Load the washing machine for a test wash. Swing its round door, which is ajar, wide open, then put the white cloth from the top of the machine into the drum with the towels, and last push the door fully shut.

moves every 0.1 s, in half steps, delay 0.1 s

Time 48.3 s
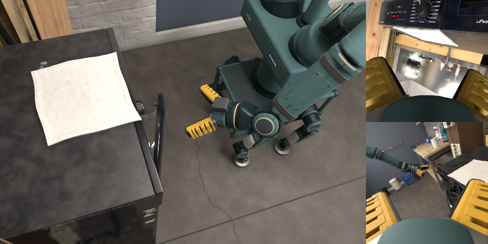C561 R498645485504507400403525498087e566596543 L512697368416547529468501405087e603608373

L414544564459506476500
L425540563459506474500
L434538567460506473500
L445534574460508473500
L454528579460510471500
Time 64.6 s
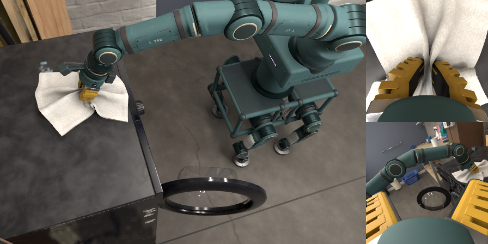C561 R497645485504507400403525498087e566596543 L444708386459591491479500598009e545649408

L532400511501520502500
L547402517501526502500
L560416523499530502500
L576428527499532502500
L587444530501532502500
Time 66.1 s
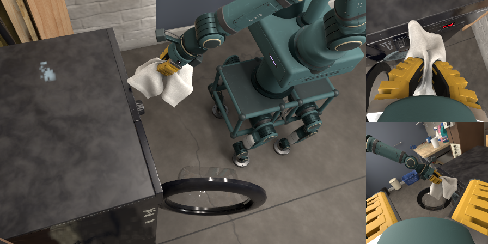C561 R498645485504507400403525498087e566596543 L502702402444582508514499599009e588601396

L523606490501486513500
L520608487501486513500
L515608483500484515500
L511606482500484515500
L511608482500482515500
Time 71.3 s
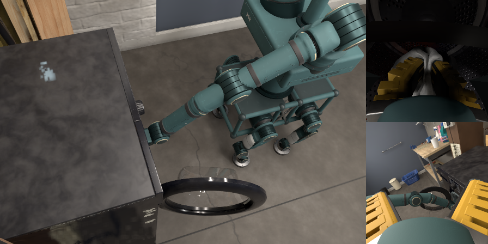C561 R498645485504507400403525498087e566596543 L452795376408528471470500595008e556722404

hold
L495494497
hold
hold
hold
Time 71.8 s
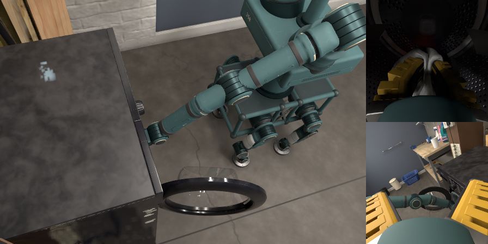C561 R497645485504507400403525498087e566596543 L452795376408527471470500595008e557723404

hold
hold
hold
hold
L499500498502500494540
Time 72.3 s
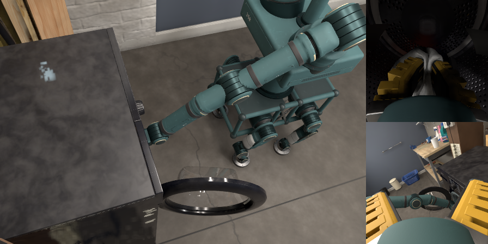C561 R498645485504507400403525498087e566596543 L452795376408527471470500595008e557723404

L501504498502500494540
L500504500502502494540
L500502500501502496540
L500502500501500498540
L500500500501500498539
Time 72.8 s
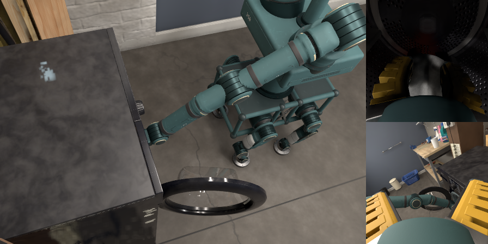C561 R498645485504507400403525498087e566596543 L452795375409529471470500595048e557723404

hold
hold
hold
hold
hold
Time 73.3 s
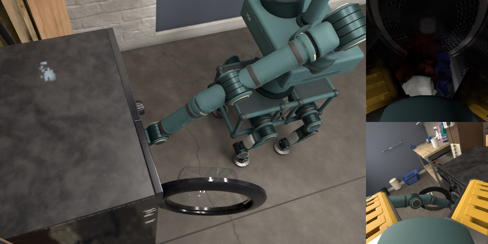C561 R498645485504507400403525498087e566596543 L452795375409529471470500595087e556723404

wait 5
L517500505502500501460
L536500512502500501460
L548500515501500498460
L559496520501500496500
L568490523503498497500
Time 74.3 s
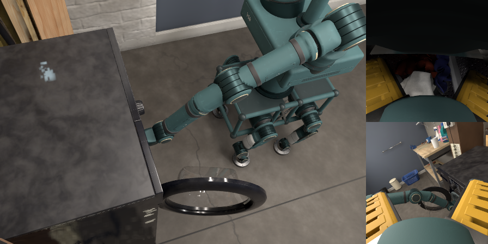C561 R498645485504507400403525498087e566596543 L460795378409529471470500595087e551709397

L572486524505498495500
L574484524506498493500
L574478524508498494500
L574472524508496492500
L572464524511494491460
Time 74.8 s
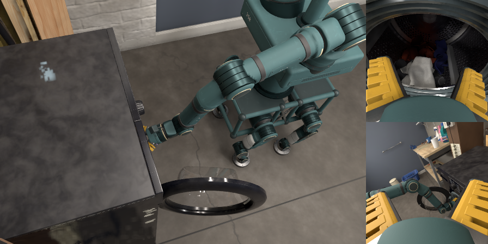C561 R498645485504507400403525498087e566596543 L480790384411536471468496595060e549690390

L571458521513494489460
L570450517514494487466
L570444509517492484500
L571436498519490482500
L572430486522488481500
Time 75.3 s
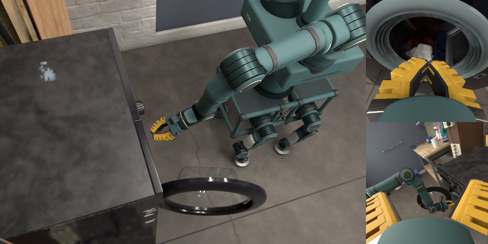C561 R498645485504507400403525498087e566596543 L501775388419552471459487590000e552668382

L569426475522486479500
L566428464522484479500
L564430455522484479500
L562430446523484477500
L559436441521484477500
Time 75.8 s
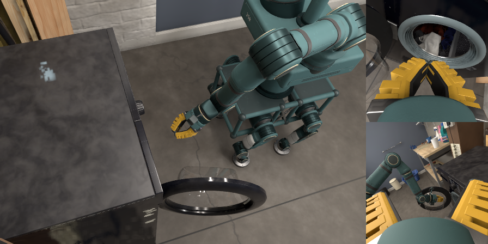C561 R498645485504507400403525498087e566596543 L519755377435571473444479580000e568639374

L561440436520484479500
L560444431520484479500
L560450425520482479500
L559456421518482480500
L557464418518484480500
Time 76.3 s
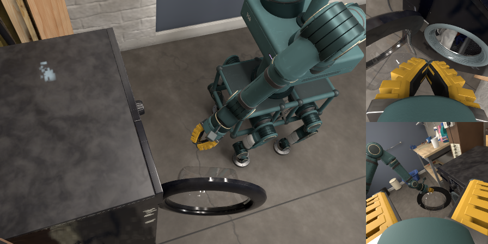C561 R498645485504507400403525498087e566596543 L533741361452585478430478567000e587619371

L555470411515484481500
L556476407515484481500
L554486407515484481500
L550498406513484483500
L544518406510486484500
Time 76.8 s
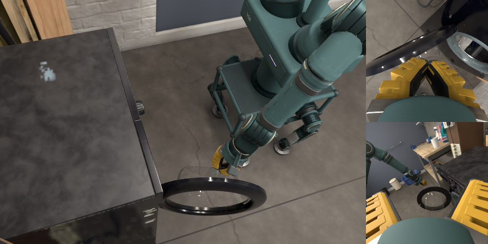C561 R498645485504507400403525498087e566596543 L548735336470594486417482553000e596616369

L538536415509488488500
L528556435506492491500
L517568461504496493500
L509570482501498496500
L503564495501498498500
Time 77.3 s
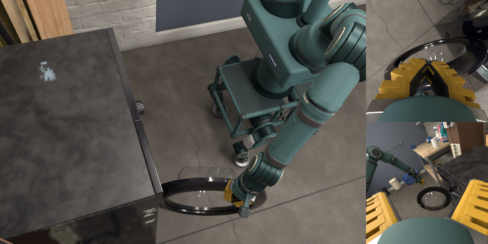C561 R497645485504507400403525498087e566596543 L556750319481598491412487545000e593630359

L501554502
L500544506
L499524504
hold
hold
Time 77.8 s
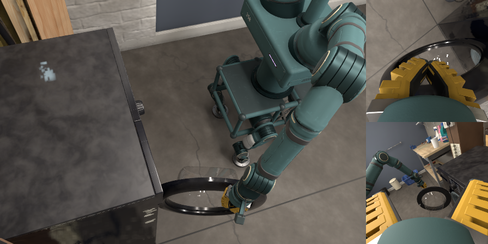C561 R498645485504507400403525498087e566596543 L556759320481598491411487545000e591637356

hold
L503500519498500501500
L506500539497498503500
L506500553497498505500
L505500559495500505500
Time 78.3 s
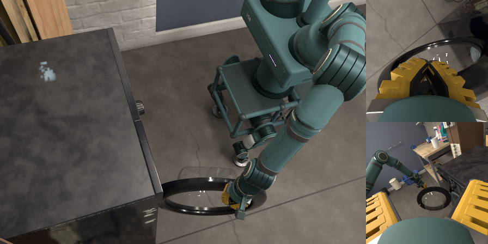C561 R498645485504507400403525498087e566596543 L557759326479597488411486544000e592635357

L503502571493500504500
L500500583491498504500
L495500594489498501500
L490502599490500499500e455488536
L482504599e453494535
